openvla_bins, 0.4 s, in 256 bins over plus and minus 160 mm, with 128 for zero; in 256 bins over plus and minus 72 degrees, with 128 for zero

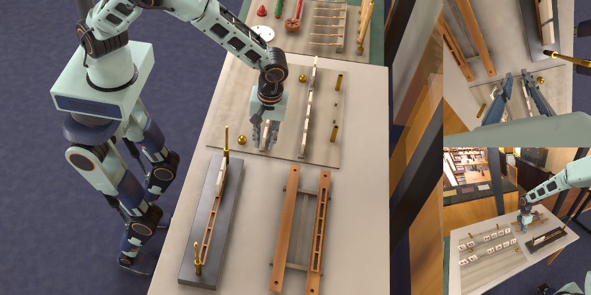R 121 -18 1321, 0 63 78, -98 -17 13, 26. Base. Camera 1145, 0 -63 -77

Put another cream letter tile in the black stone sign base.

184 92 165 128 128 129 48 128 128 128
